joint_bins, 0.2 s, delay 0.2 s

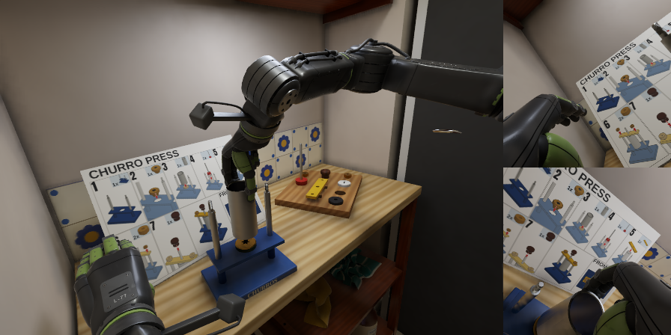R joints 106 -3 -95 88 70 -96 104, 473 94 211, 1 -2 -100, 96 -26 1, 46, tips 15 14 124, 23 77 125, 6 75 125, -10 43 56, -22 42 51. L joints -1 15 23 120 54 -43 -30, 511 319 132, 76 -14 -64, -63 11 -77, 96, tips 15 12 123, 21 -106 124, 4 -106 125, -13 -107 122, -28 -104 102. Torso joints 398. Base. Camera 143 383 407, 68 -66 -32, -72 -69 -9

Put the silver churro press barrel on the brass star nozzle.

125 128 126 129 125 129 130 84 128 128 128 128 128 128 128 128 128 128 128 128 128 128 128 128 128 128 128 128 128 128 255 128 128 128 128 128 128 128 128 128 128 128 128 128 128 128 128 128 128 128
